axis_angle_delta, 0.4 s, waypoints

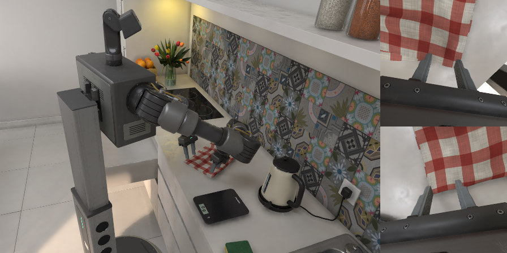R 474 -210 402, -5 24 -97, 98 20 0, 45. L 446 -35 396, 5 -26 -96, -98 -18 0, 45. Base. Camera -400 -1019 1323, 56 66 -50, 78 -62 6

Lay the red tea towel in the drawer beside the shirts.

right position: 0.0 1.3 -2.2; rotation: 0.01 0.04 1.00 2.1
left position: 0.1 -1.0 -1.8; rotation: 0.58 0.04 -0.81 2.5
base: 0.0 0.0 0.0
